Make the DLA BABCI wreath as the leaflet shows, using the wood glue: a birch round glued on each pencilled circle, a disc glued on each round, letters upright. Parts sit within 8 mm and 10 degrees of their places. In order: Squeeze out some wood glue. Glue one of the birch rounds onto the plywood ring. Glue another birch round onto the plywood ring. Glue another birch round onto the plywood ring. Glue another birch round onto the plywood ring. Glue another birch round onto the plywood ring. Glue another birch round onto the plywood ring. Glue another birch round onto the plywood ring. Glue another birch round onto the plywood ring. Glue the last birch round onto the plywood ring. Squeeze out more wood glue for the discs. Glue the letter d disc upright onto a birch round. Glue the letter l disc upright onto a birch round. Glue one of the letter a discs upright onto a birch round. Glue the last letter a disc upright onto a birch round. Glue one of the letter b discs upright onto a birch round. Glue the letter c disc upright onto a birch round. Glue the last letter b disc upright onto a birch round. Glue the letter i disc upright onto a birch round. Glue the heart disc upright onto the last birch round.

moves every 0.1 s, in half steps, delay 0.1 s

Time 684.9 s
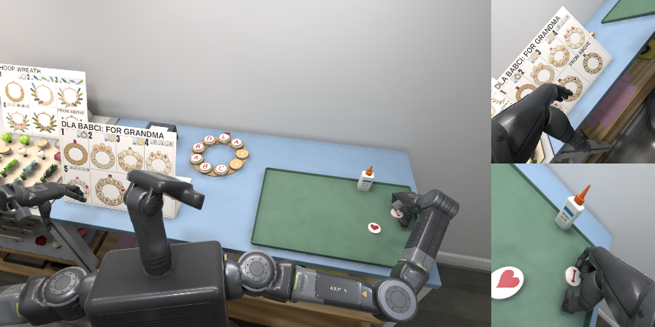C546 R628721407500600500499500600028t516517607i516576607m506543574r490540566l478539560e587690323 L366684379502600504450504413096t515512623i521394624m504394625r487393622l472396602e315681305

Rt501505500i501495500
Ri501495500
Rt500499500i500499500
Rt500500499i500498499m500500499r500500499l500500499
Rt500503499i501496498m500500497r500500497l501500497
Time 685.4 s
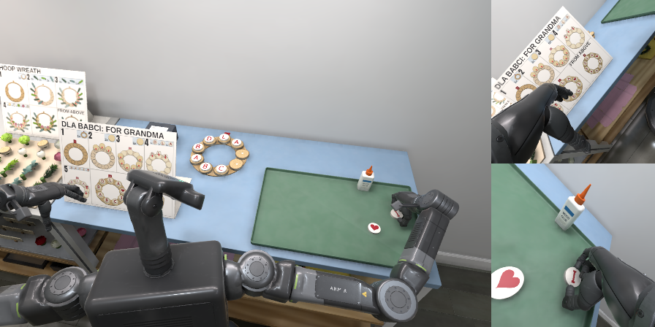C546 R628721407500600500499500600023t517520607i517572608m506543574r490540566l478539560e587690323 L366684379502600504450504413096t515512623i521394624m504394625r487393622l472396602e315681305

Rt500506499i501495498
Rm500500497r500500497l501501497
Rt500506499i500494499m500500497r500500497l501500498
Rm500500497l500500498
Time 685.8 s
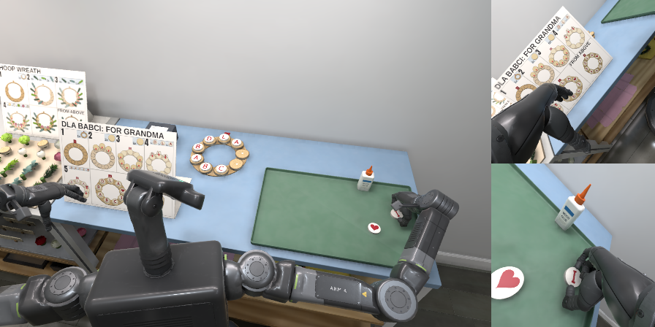C546 R628721407500600500499500600022t516521606i517571607m506543571r490540563l479539556e587690323 L366684379502600504450504413096t515512623i521394624m504394625r487393622l472396602e315681305

Rt501506499i501493499m500500497r500500497l500500498
Rt501506498i501493498m500500497l500500498
Rm500500497r500501497l500501498
hold
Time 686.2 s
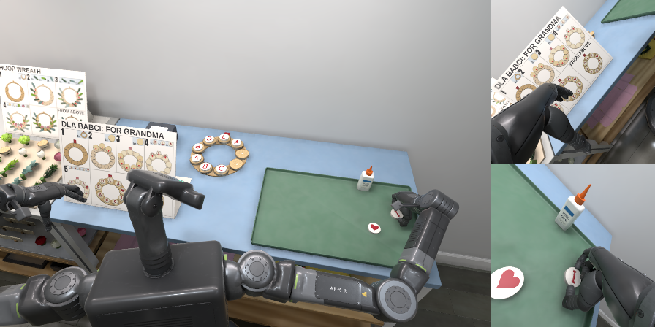C546 R628721407500600500499500600021t516521607i517571608m506543567r490540560l479540554e587690323 L366684379502600504450504413096t515512623i521394624m504394625r487393622l472396602e315681305

R496498500m500501497r500501498l500501498
R494498502
hold
Rm500501499r500501499l500501499
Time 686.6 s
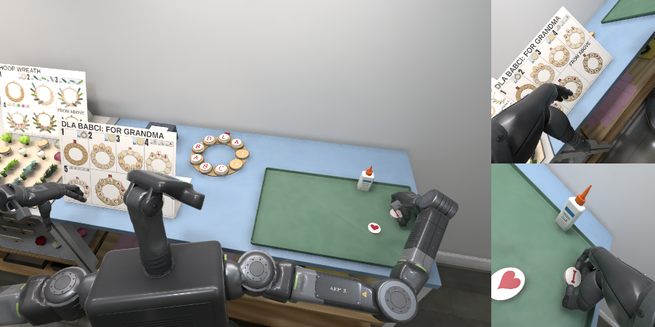C546 R628721407500600500499500600022t517521606i517571608m506544563r490541557l478541551e587690322 L366684379502600504450504413096t515512623i521394624m504394625r487393622l472396602e315681305

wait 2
R500484500r499502499
R496466500
R481446503500502500500
R457438503
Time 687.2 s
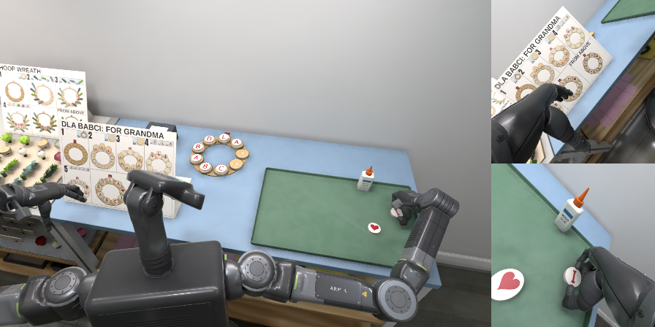C546 R628718407500600500499500600022t517521606i517571608m506545563r490543556l478542551e587690323 L367684379502600503450504413096t515512623i521394624m504394625r487393622l472396602e315681305

R418452509500506500500e496506479
R383476513500508500500
R357492517500510500500
R353498518500510500500
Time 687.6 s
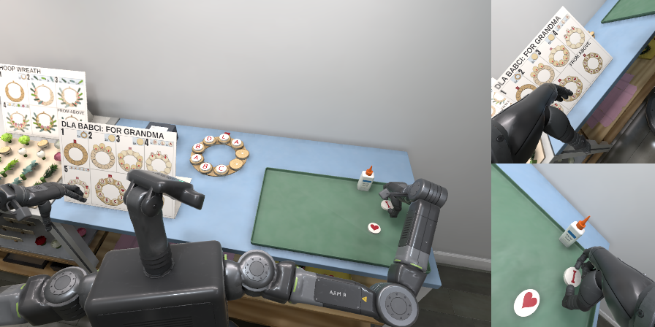C546 R614710408500600500503500600022t517521606i517571608m506545563r490543556l478542551e586690319 L366684379502600503450504413096t515512623i521394624m504394625r487393622l472396602e315681305

R352498520500510500500e496500486
R352498520499510503500e501500502
R351498526499510503500e507494522
R354498531501512502500e511486540
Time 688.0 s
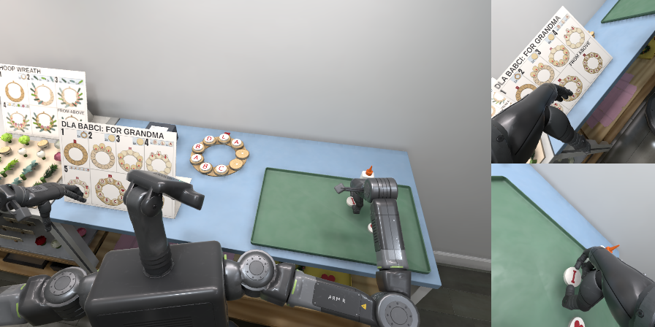C546 R586710411501600500510500600022t517521606i517571608m506545563r490543556l478542551e585690315 L366684379502600503450504413096t515512623i521394624m504394625r487393622l472396602e315681305

R354502538500512500500e514480571
R358498545498512501500e517480598
R362498554499510503500e509476627
R367496563501510502500
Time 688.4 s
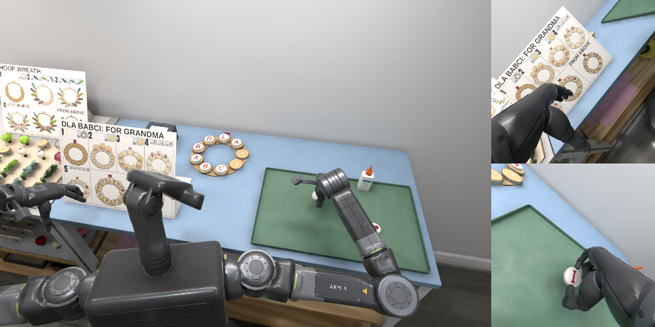C546 R554710419501600500518500598022t517521606i517571608m506545563r490543556l478542551e588685334 L366684379503600504450504413096t515512623i521394624m504394625r487393622l472396602e315680305

R373500573501510502500
R379498586501510502500
R388498597499510503500
R392500602500510500500e432478661
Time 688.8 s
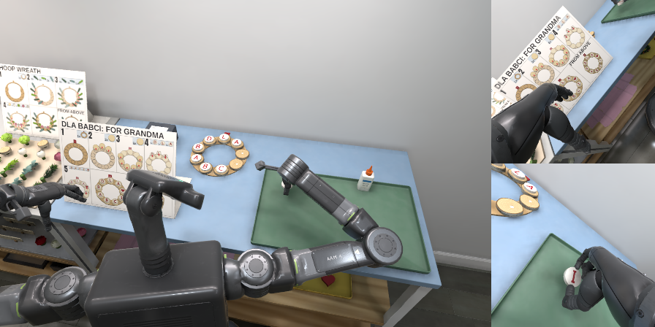C546 R533709431500600500524500597022t517521606i517571608m506545563r490543556l478542551e585682357 L366684379502600503450504413096t515512623i521394624m504394625r487393622l472396602e315681305

R392500602500510500500
R390498596502508499500
R390502581502506499500
R392504568502504499500
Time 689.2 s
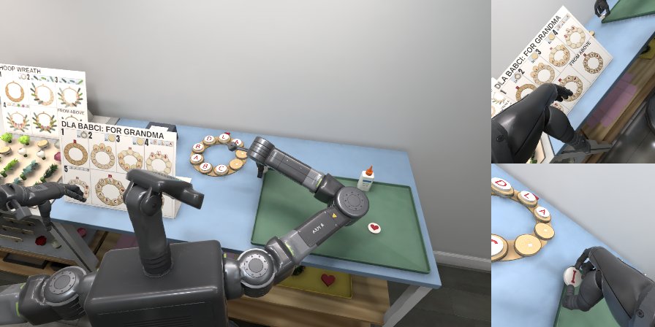C546 R511710451500600499530501595022t517521606i517571608m506545563r490543556l478542551e570679387 L366684379503600503450504413096t515512623i521394624m504394625r487393622l472396602e315681305

R404506551
R422502538t499506498e433492554
R446502523e453492534
R465500515
